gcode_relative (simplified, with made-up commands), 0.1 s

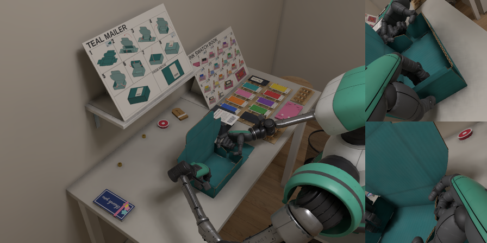R 486 -79 63, -1 94 -34, 100 0 -3, 44, tips 15 4 112, 15 82 113, 6 44 74, -10 40 66, -21 39 60. L 470 113 37, 1 -10 -99, 0 99 -10, 11, tips 15 -36 123, 23 -62 124, 6 -62 124, -10 -45 57, -22 -41 52. Base. Camera -14 855 1112, 47 -60 -64, -80 -60 -1

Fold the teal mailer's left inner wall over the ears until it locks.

T1 G91 G1 X0.0 Y0.0 Z0.0 A0.0 B0.0 C0.0 S47.0
T2 G91 G1 X0.0 Y0.7 Z0.9 A-2.4 B-0.2 C-0.1 S0.0
